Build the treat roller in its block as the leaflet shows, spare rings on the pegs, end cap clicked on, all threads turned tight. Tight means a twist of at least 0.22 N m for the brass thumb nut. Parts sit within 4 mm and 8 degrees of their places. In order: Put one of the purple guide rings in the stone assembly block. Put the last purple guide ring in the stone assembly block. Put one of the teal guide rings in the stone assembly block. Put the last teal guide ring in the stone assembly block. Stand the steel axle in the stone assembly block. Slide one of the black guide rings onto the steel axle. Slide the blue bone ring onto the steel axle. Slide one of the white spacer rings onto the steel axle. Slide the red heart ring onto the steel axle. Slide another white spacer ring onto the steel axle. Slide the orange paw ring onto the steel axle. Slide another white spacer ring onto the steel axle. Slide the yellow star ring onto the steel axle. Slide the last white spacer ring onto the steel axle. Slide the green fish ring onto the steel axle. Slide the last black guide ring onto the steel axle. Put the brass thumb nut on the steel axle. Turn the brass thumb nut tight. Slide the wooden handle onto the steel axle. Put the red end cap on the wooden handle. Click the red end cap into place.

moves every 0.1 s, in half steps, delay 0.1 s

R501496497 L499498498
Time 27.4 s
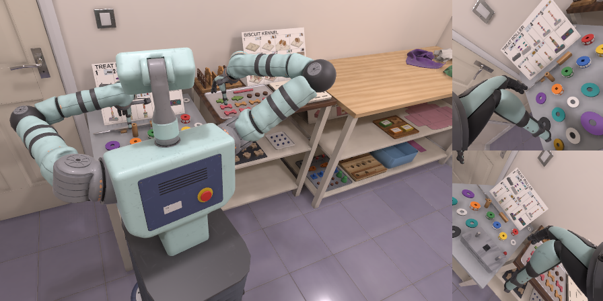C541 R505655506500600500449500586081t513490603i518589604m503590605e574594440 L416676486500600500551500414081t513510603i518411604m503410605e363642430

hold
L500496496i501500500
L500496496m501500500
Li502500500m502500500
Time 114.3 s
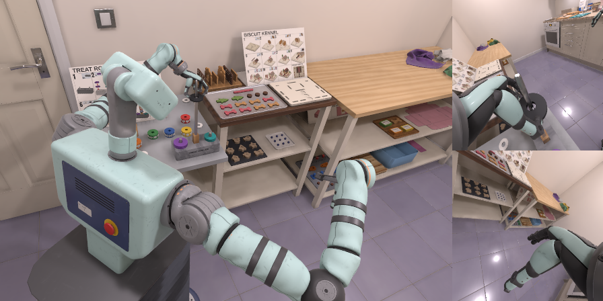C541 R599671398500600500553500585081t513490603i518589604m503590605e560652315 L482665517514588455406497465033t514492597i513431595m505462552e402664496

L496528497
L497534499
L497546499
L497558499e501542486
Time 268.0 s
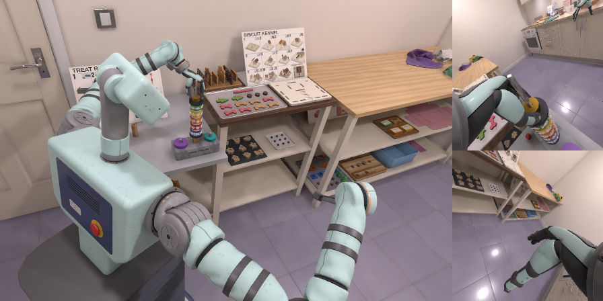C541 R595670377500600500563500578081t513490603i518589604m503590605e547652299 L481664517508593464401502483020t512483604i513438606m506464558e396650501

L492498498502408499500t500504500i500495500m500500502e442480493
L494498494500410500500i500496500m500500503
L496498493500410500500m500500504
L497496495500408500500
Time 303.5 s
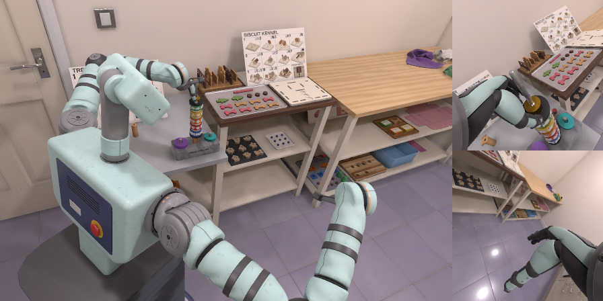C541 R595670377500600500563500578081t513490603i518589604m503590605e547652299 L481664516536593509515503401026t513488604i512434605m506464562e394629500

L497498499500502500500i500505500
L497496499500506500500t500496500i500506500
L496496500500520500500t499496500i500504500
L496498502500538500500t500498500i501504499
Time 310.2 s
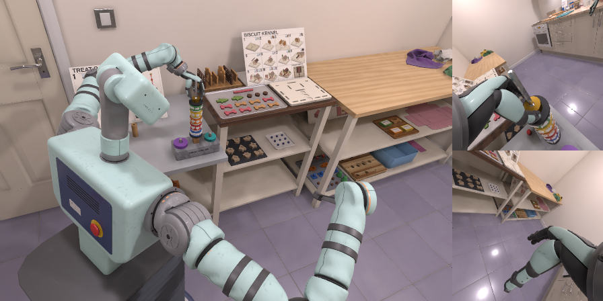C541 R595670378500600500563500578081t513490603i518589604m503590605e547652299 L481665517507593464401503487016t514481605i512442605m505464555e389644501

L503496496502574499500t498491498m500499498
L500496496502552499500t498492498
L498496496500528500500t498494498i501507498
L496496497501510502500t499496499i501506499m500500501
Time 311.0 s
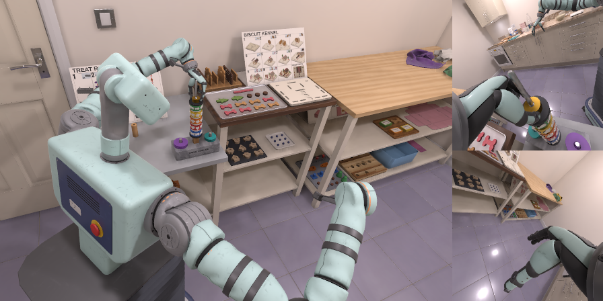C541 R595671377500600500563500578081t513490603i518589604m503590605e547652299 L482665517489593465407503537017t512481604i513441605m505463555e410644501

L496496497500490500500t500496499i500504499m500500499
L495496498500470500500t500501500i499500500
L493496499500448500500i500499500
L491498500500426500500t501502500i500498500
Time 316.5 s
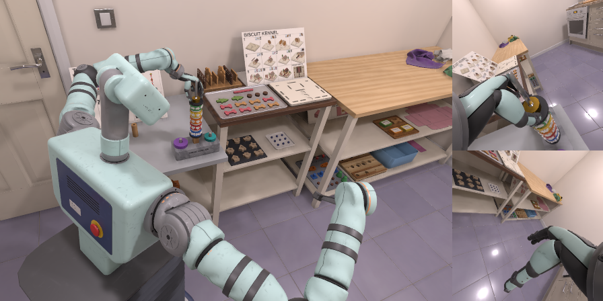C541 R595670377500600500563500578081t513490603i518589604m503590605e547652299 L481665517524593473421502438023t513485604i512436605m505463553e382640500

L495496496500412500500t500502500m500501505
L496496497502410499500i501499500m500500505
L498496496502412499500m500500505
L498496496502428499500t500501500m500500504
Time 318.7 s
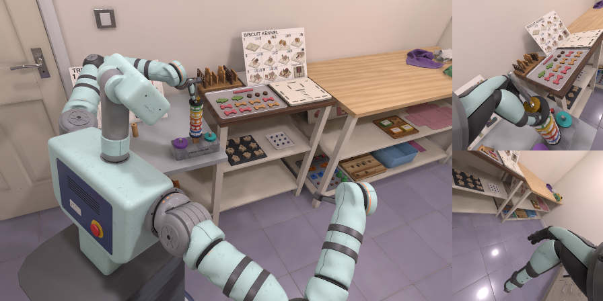C541 R595671377500600500563500578081t513490603i518589604m503590605e547652299 L481665516536593504501503400019t513483604i513439605m505463562e391630500

L495498503499580498500t501491498i501510498m500500497
L496498505499588498500
L498496505499588498500t499490498i501510498m500500497
L500496504499588498500i501511498m500500497
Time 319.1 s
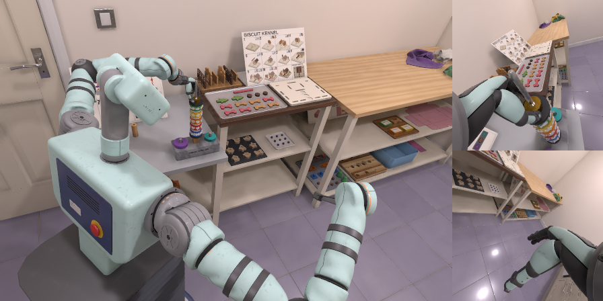C541 R595670377500600500563500578081t513490603i518589604m503590605e547652299 L481665516532593484449503414016t514480604i513441605m505463560e380635499

L502496504499590498500
L504496503499590498500m500500497
L503496501501590497500
L502496499501590497500
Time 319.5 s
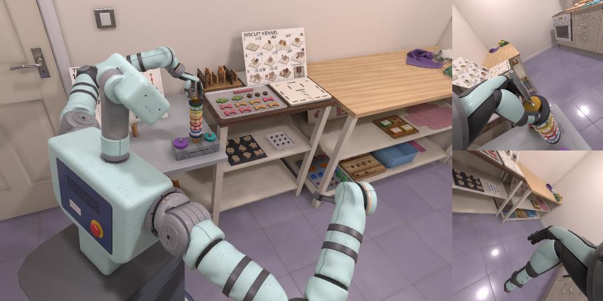C541 R595670377500600500563500578081t513490603i518589604m503590605e547652299 L481665517515593467407502464016t513480604i512441605m505463557e385642500

L504496498500586500500t500492499i502508498m500500498
L503496496500570500500t499493499i501507498
L500496496502550499500t499494499m500499498
L498496496502528499500
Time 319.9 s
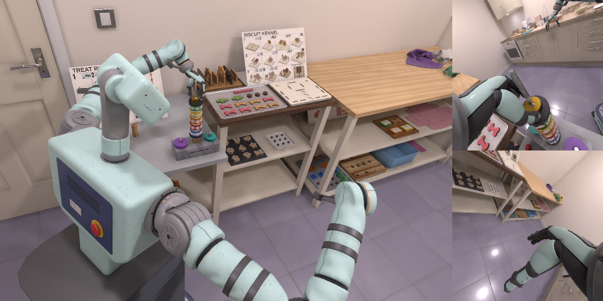C541 R595671378500600500563500578081t513490603i518589604m503590605e547652299 L481665517494593463403504525016t513481604i513441605m505463554e404645502

Lt500491498i502509498
Lt500490498i502510498
hold
Lt499489498i501511498
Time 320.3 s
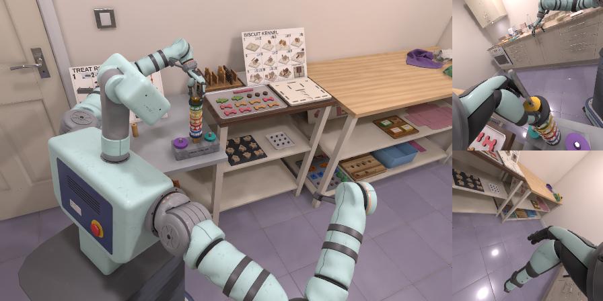C541 R595671377500600500563500578081t513490603i518589604m503590605e547653299 L481665517490593465407504537016t513481604i513441605m505462553e409644501

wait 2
L496496497t500491498i502509498
Lt500494499i502507499
Lt500495499i501505499m500500501
Lt499497499i500504499m500501502
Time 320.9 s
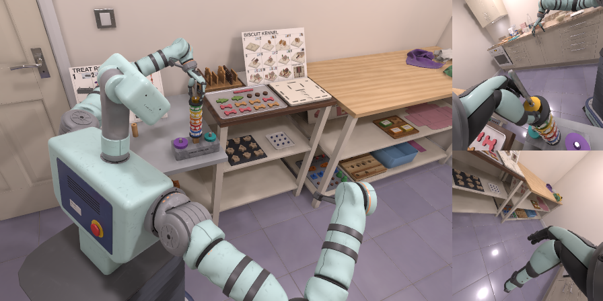C541 R595671377500600500563500578081t513490603i518589604m503590605e547652299 L481665517490593465407504537017t512481605i513441606m505462553e409644501

Lt499498499i500503499m500501503
L495496498500490500500t500499500i501502500m500500501
L496496500500470500500t501499500i501500500m500499498
L493496499500448500500t501500500i501499500m500499498e441514505
L490498499500426500500t501501500i500498500
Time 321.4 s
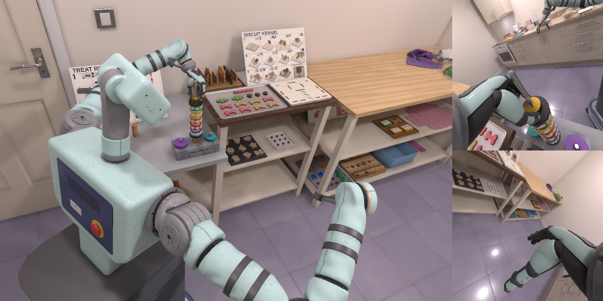C541 R596671377500600500563500578081t513490603i518589604m503590605e547652299 L482665517493593464404503527018t512482604i513440606m505463555e404645502

L490498499500412500500t501502500i500498500
L490498499499406498500t500503500i499498500
L492498498499406498500t500506500i499495500m500501503
L495498496500408500500t500505500i499495500m500501506
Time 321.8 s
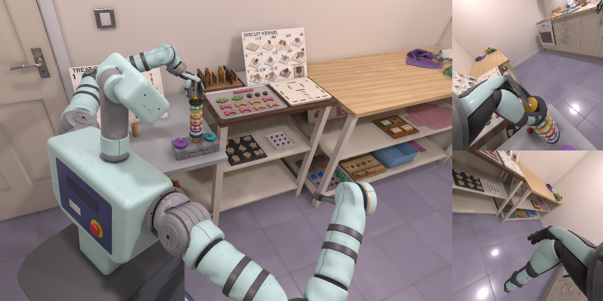C541 R595670377500600500563500578081t513490603i518589604m503590605e547652299 L481665517515593467406503465021t513483604i513437606m505462553e385643500

L497496495500408500500i500497500m500501506
L495496496500408500500m500500505
L495496496499418498500m500500504
L498496496501434497500i500501500
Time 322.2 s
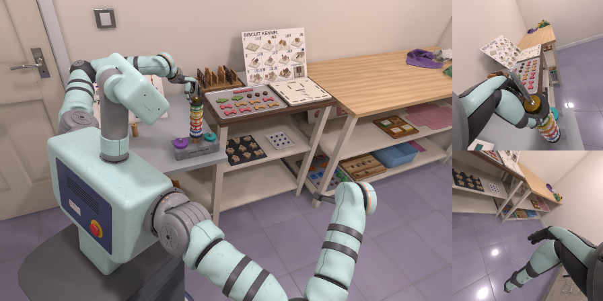C541 R595670377500600500563500578081t513490603i518589604m503590605e547652299 L481665516533593484451502413027t512488604i513433606m505463560e380635499

L499496498502458499500
L497496499500482500500
hold
hold
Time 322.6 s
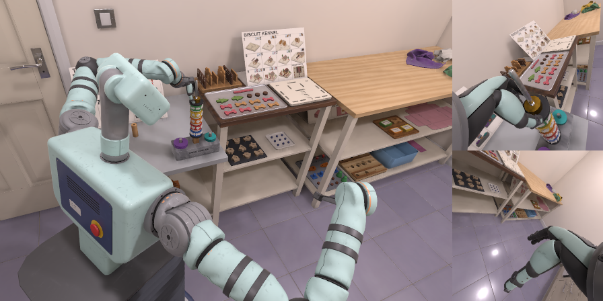C541 R596671377500600500563500578081t513490603i518589604m503590605e547652299 L481665516537593496482503402027t512488604i513434606m505463562e385633499

Lt500497500i500503500
Lt500495500i500505500
L499498498500502500500i500506500
L497498499500506500500t500495500i500506500
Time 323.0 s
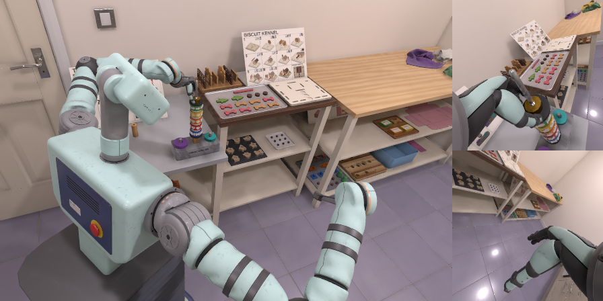C541 R595671377500600500563500578081t513490603i518589604m503590605e547652299 L481665516537593496482503402023t513485604i513437606m505463562e385632499

L496496502500520500500t500496500
L497496504500538500500t500499500i500504499
L497500504498562501500t501496499i501507498m500500499
L497498504498582501500t500492498i501510497m500500497
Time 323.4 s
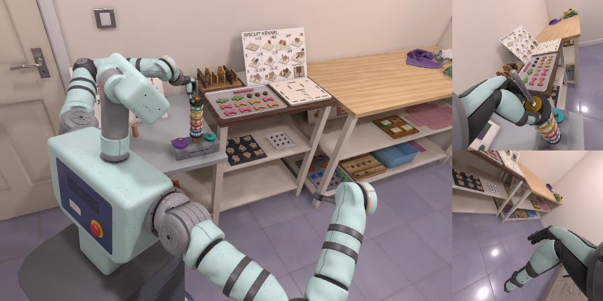C541 R595671377500600500563500578081t513490603i518589604m503590605e547652299 L481665517534593488461502408018t513482605i513440606m505463562e382634499

L500498504499592498500t500490498i501510498
L503498505501594497500i501508499m500500497
L504496503501594497500t500495499i501506499m500500497
L504496500502594499500t500495499i501507499
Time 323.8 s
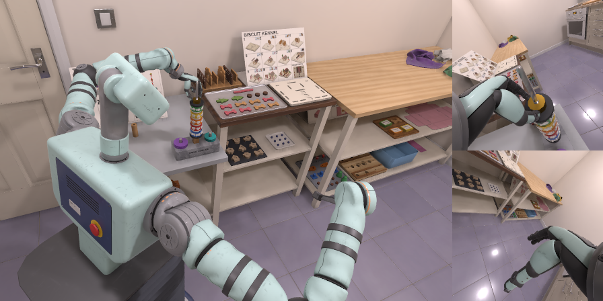C541 R595670378500600500563500578081t513490603i518589604m503590605e547652299 L481665518519593468412502453013t513479604i513444605m505463559e381640499

L505498497500594500500t500497500i501506499m500500497
L505498493500592500500t500501500i501503499
L504496491502576499500t500503501i500499500m500500498
L501496490502554499500e580500492
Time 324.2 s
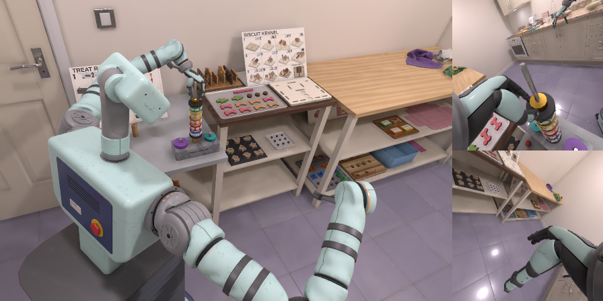C541 R595671378500600500563500578081t513490603i518589604m503590605e547652299 L482665518496593463402503519009t513477603i513446604m505463556e400645502

L496496493503530501500t500503501i500498501m500500501e549502494
Li500496501m500500504
Li500496501
Li500496500m500500503
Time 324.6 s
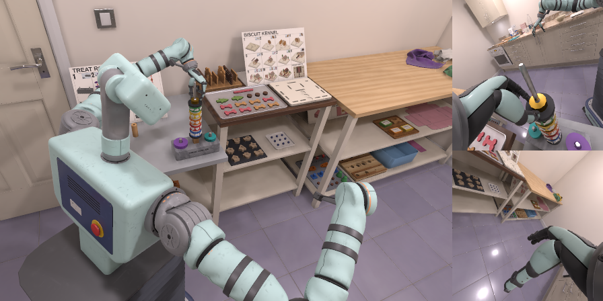C541 R595671377500600500563500578081t513490603i518589604m503590605e547652299 L482665518490593464407504537015t512480604i512442605m505464557e410645501

Lm500500502
L497498499m500500502
Li500501500
L498500501i500502500m500500502
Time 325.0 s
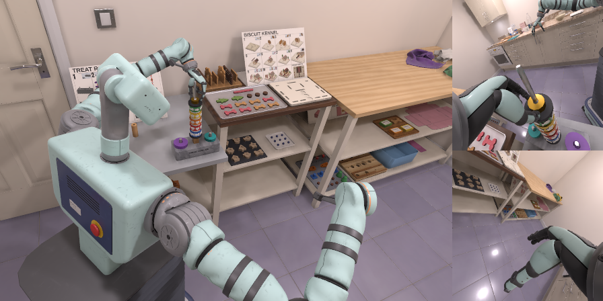C541 R595671377500600500563500578081t513490603i518589604m503590605e547652299 L482665517489593465407503537016t512480604i512439605m505464560e410645501

hold
Lm500500502
hold
Li500502500
L495498498500490500500t500506500i500495500
L495498498500472500500t500509500i500492500
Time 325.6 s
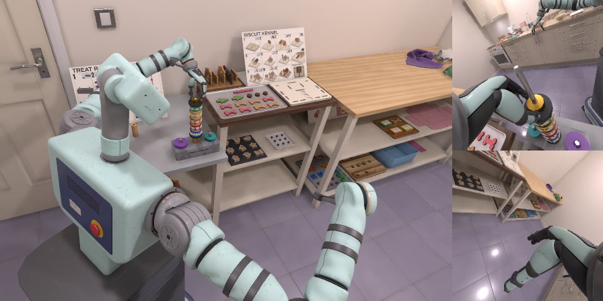C541 R595671377500600500563500578081t513490603i518589604m503590605e547652299 L482665518489593465407503537016t513481605i512440605m506464562e410645501

L493498499500450500500t500510500
L491498500500428500500t500508500i500496500
L490496499499416498500t500504500
L491496496501412497500t501500500i500501500
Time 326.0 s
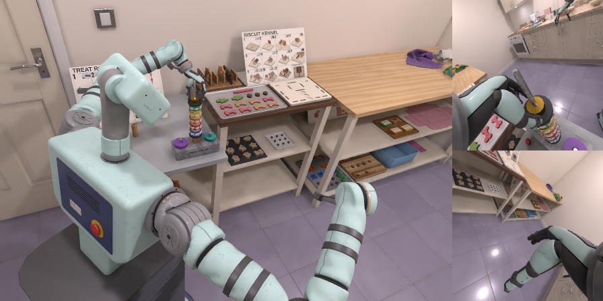C541 R595671377500600500563500578081t513490603i518589604m503590605e547652299 L481665518501593464400502501029t512490605i512433605m506464563e397646502

L493496495501412497500t500497500
L494496494499412498500
L494498494499414498500
L496498493500412500500t500499500
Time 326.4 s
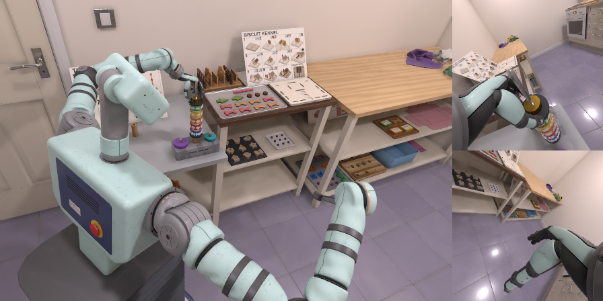C541 R595670377500600500563500578081t513490603i518589604m503590605e547652299 L481665517524593473421502439028t513489605i512434605m506464563e381640499

L497496495499422498500
L498494496501438497500
L499496498502460499500
hold
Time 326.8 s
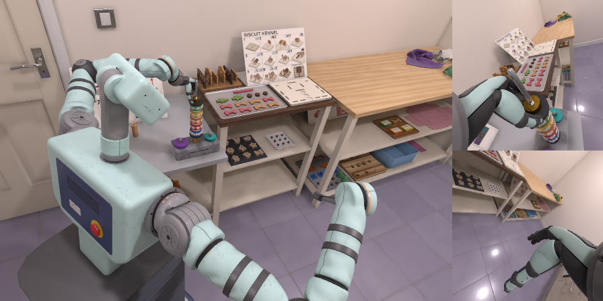C541 R595671377500600500563500578081t513490603i518589604m503590605e547652299 L481665516536593490466503406027t513488605i512434605m506464563e382635499

L497498499500496500500
hold
L497496499
L497496499t500495500i500505500
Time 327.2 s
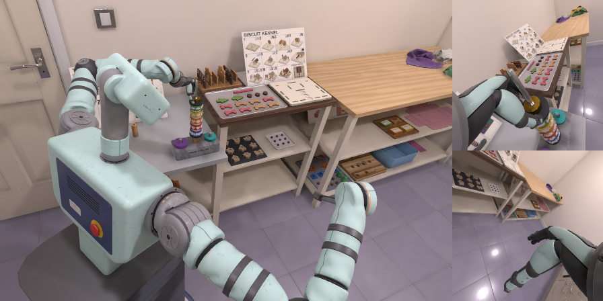C541 R595670377500600500563500578081t513490603i518589604m503590605e547652299 L481665517536593494474504404027t513488605i512434605m506464563e384634499

hold
Li500505500
Lt500496500i500506500
Lt500496500i500506500
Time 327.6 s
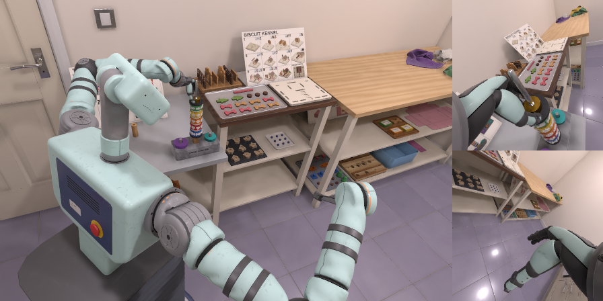C541 R595671377500600500563500578081t513490603i518589604m503590605e547652299 L481665517536593493474504404020t513484605i512438605m506464563e384634499

Lt500496500i500501500
Lt500495499i501506499
Lt501483495i503518494m500500498
Lt503473490i505530488m500500497
Lt503470488i505531486
